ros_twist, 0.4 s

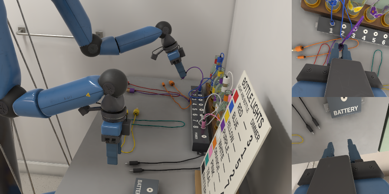R 420 -250 128, 0 0 -100, 0 -100 0, 41. L 604 404 141, 45 2 -89, 4 -100 0, 13. Base. Camera 582 -996 675, -9 90 -43, 99 12 3

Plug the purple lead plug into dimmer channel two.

right_twist: {linear: {x: 0.000, y: 0.000, z: 0.000}, angular: {x: 0.00, y: 0.00, z: 0.00}}
right_gripper: {position: 0.041}
left_twist: {linear: {x: 0.161, y: -0.010, z: -0.044}, angular: {x: 0.02, y: -0.50, z: -0.07}}
left_gripper: {position: 0.000}
cmd_vel: {linear: {x: 0.000, y: 0.000}, angular: {z: 0.000}}
